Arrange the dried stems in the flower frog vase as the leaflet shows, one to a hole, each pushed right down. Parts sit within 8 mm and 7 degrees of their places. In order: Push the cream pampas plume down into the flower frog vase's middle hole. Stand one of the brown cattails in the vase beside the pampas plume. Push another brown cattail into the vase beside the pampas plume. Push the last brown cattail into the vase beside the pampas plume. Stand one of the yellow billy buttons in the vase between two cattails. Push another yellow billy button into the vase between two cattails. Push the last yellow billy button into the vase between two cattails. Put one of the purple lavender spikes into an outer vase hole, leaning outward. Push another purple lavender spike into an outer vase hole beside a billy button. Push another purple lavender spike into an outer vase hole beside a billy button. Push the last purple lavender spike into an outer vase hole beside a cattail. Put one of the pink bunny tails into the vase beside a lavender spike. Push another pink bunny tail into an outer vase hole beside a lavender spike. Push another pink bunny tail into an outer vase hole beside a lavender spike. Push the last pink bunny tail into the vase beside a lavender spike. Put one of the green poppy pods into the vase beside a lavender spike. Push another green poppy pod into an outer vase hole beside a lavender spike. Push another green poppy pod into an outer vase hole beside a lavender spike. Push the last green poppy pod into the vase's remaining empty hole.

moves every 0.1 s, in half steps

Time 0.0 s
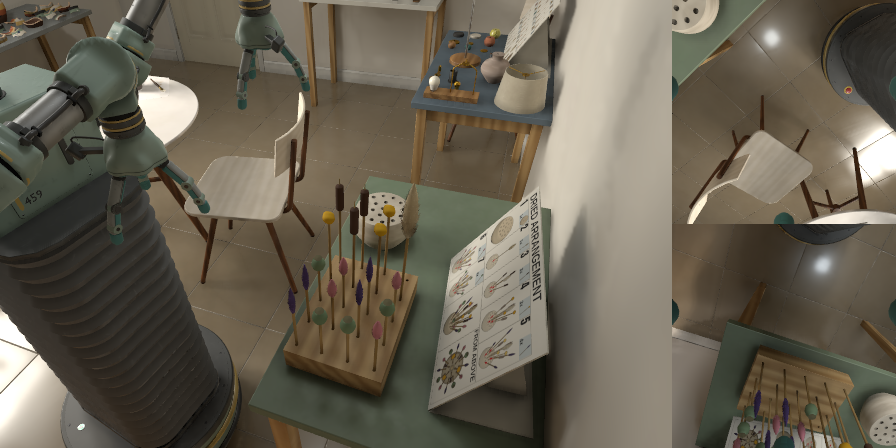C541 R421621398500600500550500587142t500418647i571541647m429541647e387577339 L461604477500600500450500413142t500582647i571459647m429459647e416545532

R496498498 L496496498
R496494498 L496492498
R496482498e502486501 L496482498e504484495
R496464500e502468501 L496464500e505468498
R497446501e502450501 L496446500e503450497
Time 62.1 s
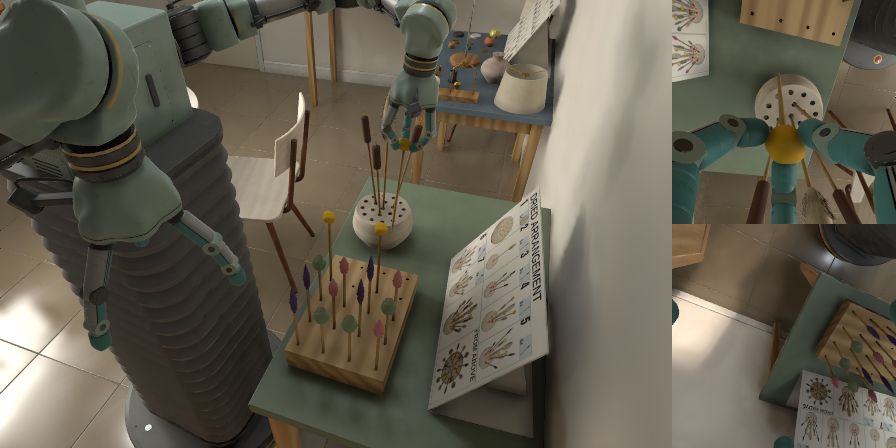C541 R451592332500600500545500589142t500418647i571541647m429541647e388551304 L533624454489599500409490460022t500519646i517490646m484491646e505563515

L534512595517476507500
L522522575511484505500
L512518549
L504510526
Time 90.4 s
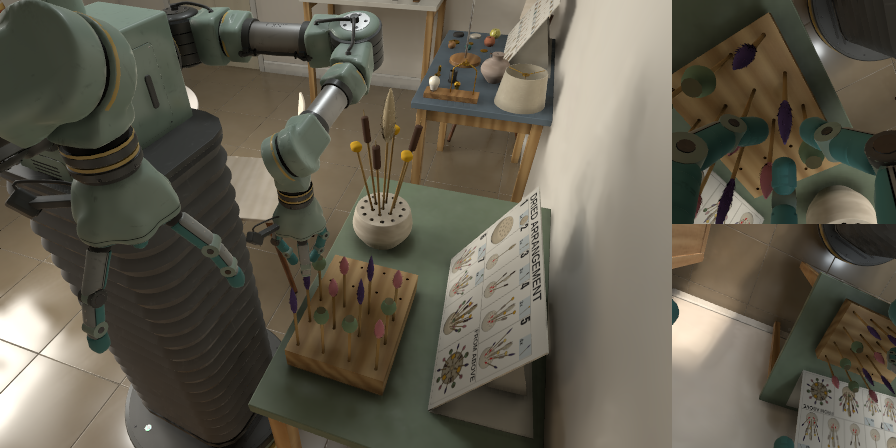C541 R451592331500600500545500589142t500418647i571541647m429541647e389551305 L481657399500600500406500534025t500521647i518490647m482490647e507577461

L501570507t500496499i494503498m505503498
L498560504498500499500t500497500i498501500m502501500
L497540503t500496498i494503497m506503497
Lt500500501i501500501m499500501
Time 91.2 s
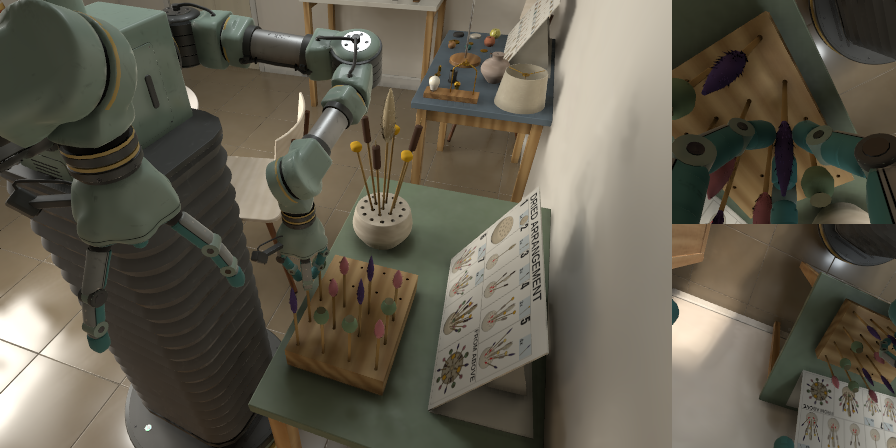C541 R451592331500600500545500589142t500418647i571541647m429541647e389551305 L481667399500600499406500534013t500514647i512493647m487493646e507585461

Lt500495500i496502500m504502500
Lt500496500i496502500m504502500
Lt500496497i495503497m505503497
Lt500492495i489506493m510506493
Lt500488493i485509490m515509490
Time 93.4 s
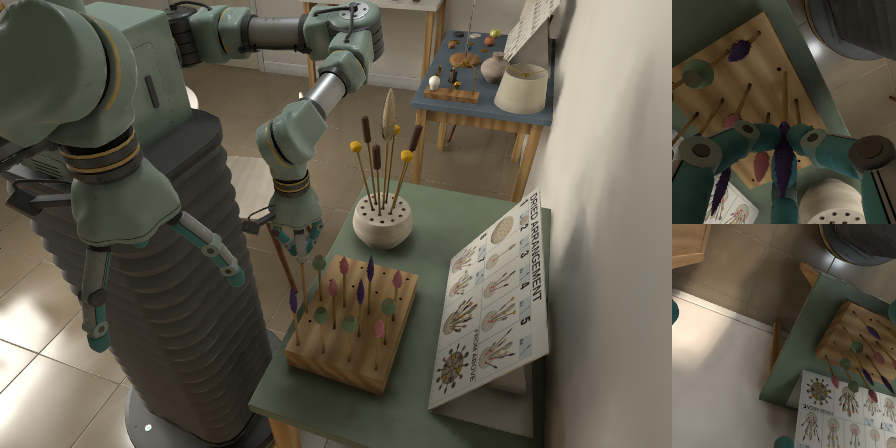C541 R451592331500600500545500589142t500418647i571541647m429541647e389551305 L479650401500600501405500532007t500511646i510494646m489494646e507573462

L471462588513482495500
L487466612517474490500
L509472621521470487500
L541478622523466482500
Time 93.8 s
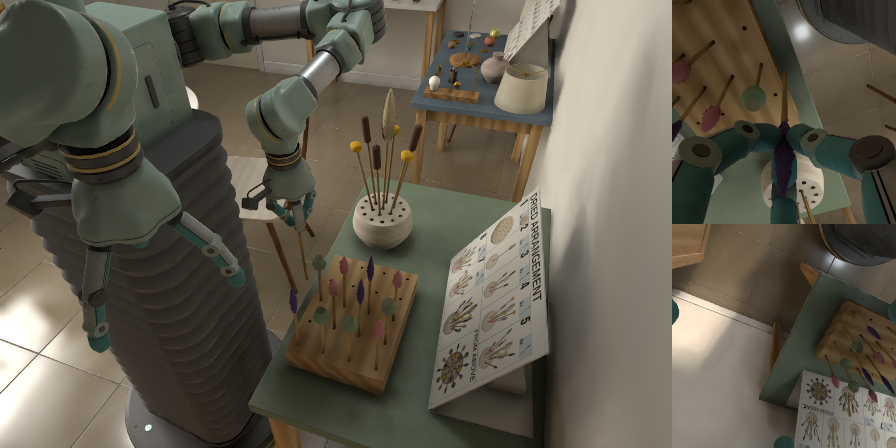C541 R451592331500600500545500589142t500418647i571541647m429541647e389551305 L478645418505599511402503519007t500511646i510494646m489494646e508567469

L565484619522466479500
L583490616519468476500
L591496613517470475500
L592502611515472474500
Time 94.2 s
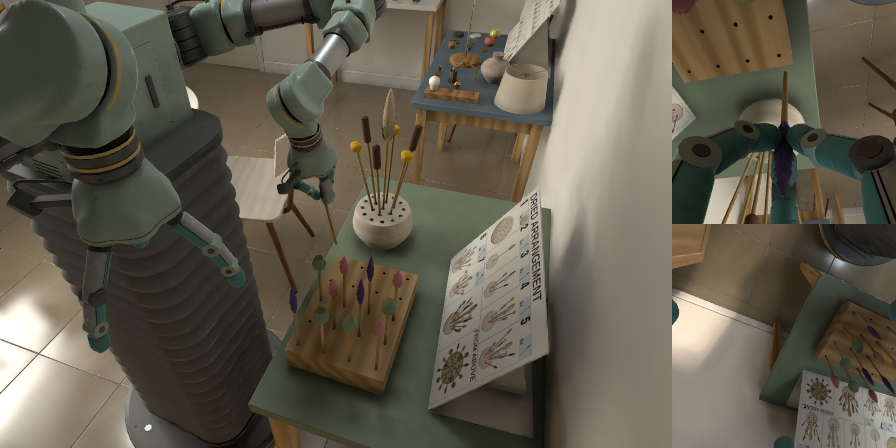C541 R451592331500600500545500589142t500418647i571541647m429541647e389551305 L492644437514596523401514502007t500511646i510494646m489494646e509561482

L590506606515474474500
L577510589512478477500
L560512569510482481500e501504539
L536508544
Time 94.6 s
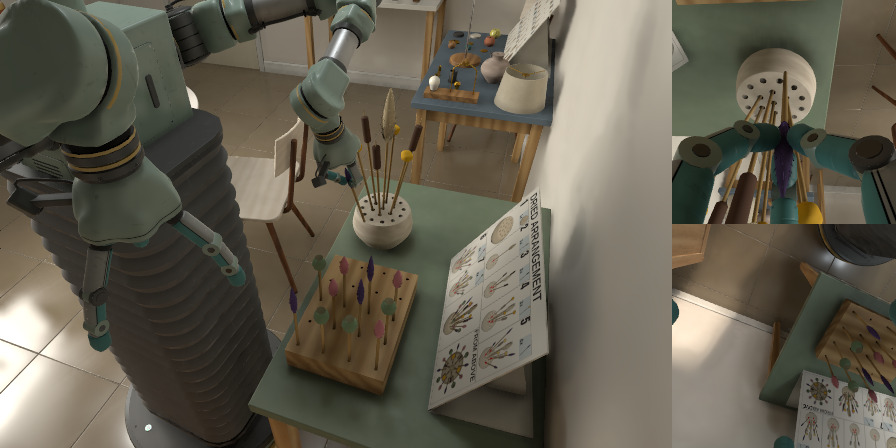C541 R451592332500600500545500589142t500418647i571541647m429541647e389551305 L504645451522592532404526491007t500511646i510494646m489494646e508559492

L517504522503494493500
L505500509
hold
hold
hold
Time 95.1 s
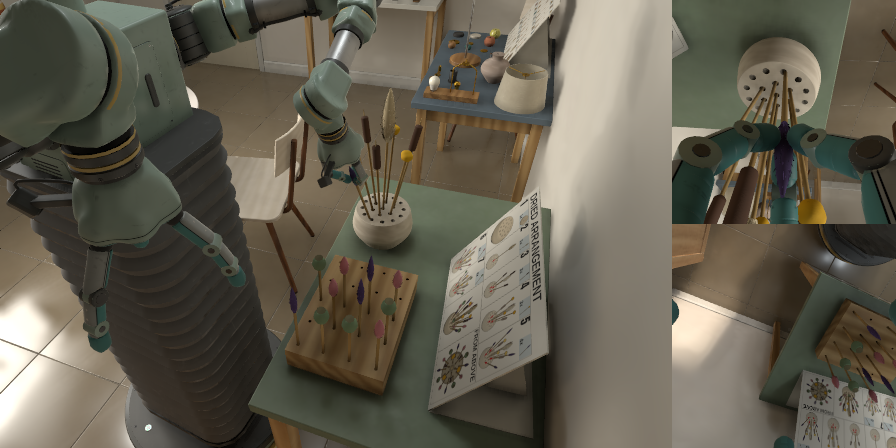C541 R451592331500600500545500589142t500418647i571541647m429541647e389551304 L505646453524591533405528490007t500511646i510494646m489494646e509560494

hold
L503502503
L508508508i486507491m513508492
L507514509
L505520509
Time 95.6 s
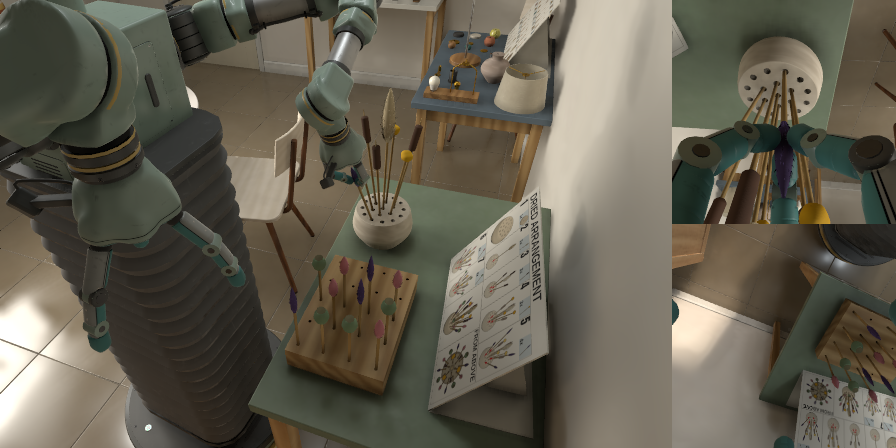C541 R451592331500600500545500589142t500418647i571541647m429541647e388551304 L507647453524591533405528490007t500511646i510494646m489494646e509560494

L503530512
L504542515
L507552518
L508554521
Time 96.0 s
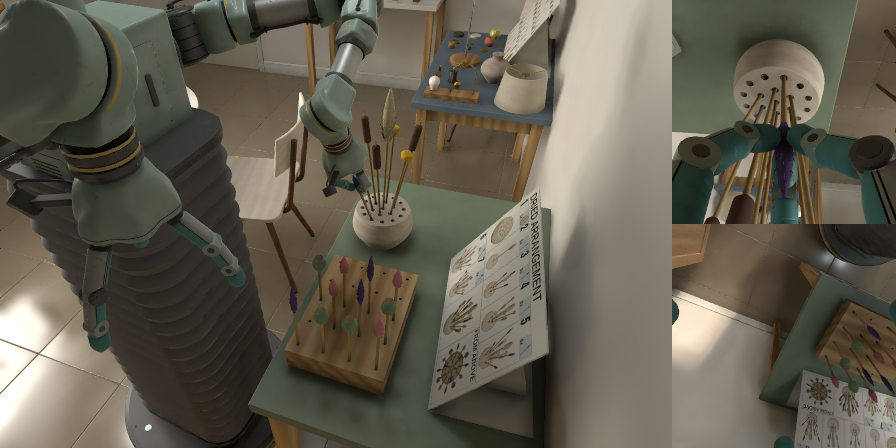C541 R451592331500600500545500589142t500418647i571541647m429541647e388551304 L508654455524591533405528490007t500511646i510494646m489494646e509564495

L508540517
L504522510
hold
hold
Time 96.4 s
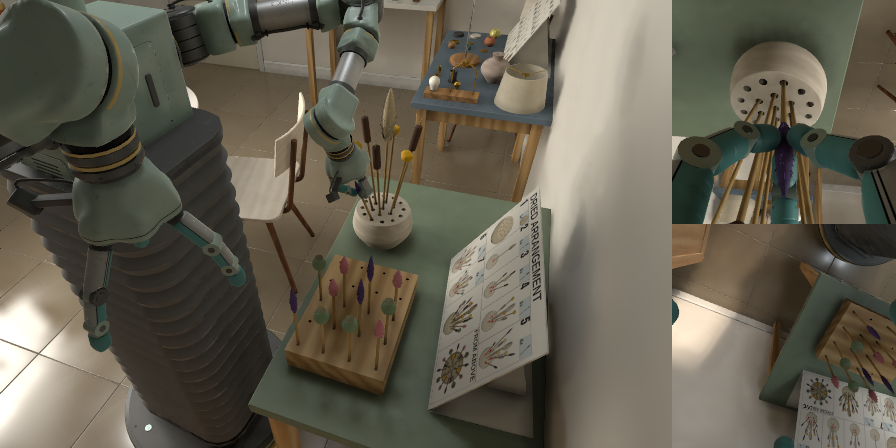C541 R451592331500600500545500589142t500418647i571541647m429541647e388551304 L509658457524591533405529490007t500511646i510494646m489494646e510568496

hold
Lt500495497i493504496m507504496
Lt500499500i499500500m501500500
Lt500502500i501499500m499499500
Lt500503500i502499500m498499500
Lt500504500i503498500m497498500
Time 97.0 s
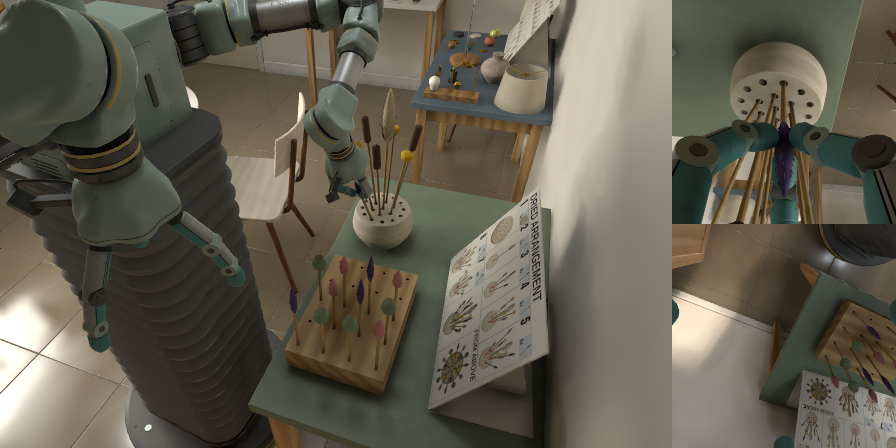C541 R451592331500600500545500589142t500418647i571541647m429541647e389551304 L509658457524591533405529490011t500513646i511493646m487493646e510568496

hold
Lt500502500
Lt500502500i502499500
L493482497t500504500i504498500m497498500
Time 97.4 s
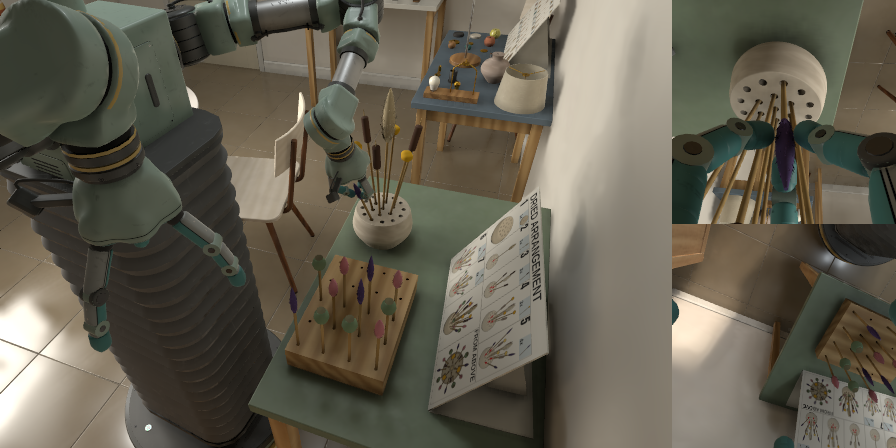C541 R451592331499600500545500589142t500418647i571541647m429541647e389551304 L509659457524591533405528490017t500517646i514492646m485492646e510568496

L487452486t500504500
L482430477
L479422474
L483436464495500502500i501500500
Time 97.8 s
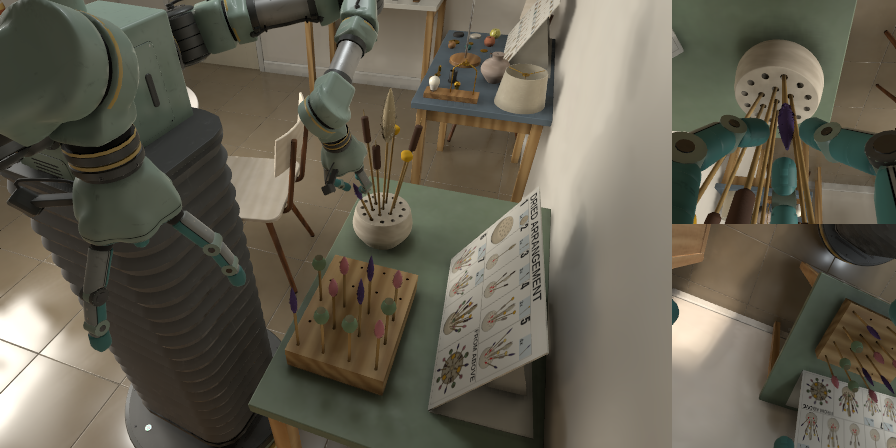C541 R451592331499600500545500589142t500418647i571541647m429541647e389551304 L507650454524591533405529490024t500520646i517490646m482490646e509562494

L493456445489500506500
L504478419481500509500
L514496391473498512500
L520508372470498515500
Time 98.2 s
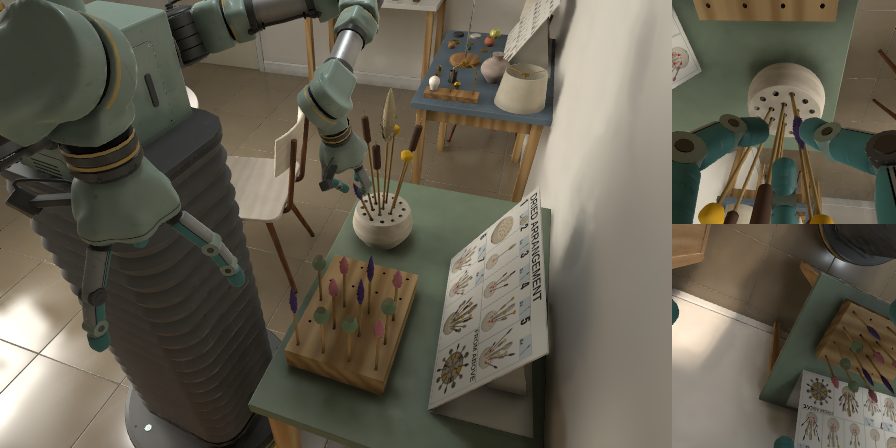C541 R451592331500600500545500589142t500418647i571541647m429541647e389551304 L506645442520595525404524488025t500521646i518490646m482490646e509561490

L522514362466498518500
L522518362465498520500
L519522363465500522500
L518524377468500519500
